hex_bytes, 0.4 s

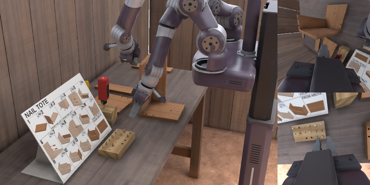R -21 780 1462, -37 93 4, 33 9 94, 21. L -20 589 1581, 22 76 61, -29 65 -70, 0. Base. Camera 1663, 0 42 91, 100 0 0

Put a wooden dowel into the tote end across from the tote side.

777677A416EF898811C158057FE7FF800800800FFF800800800
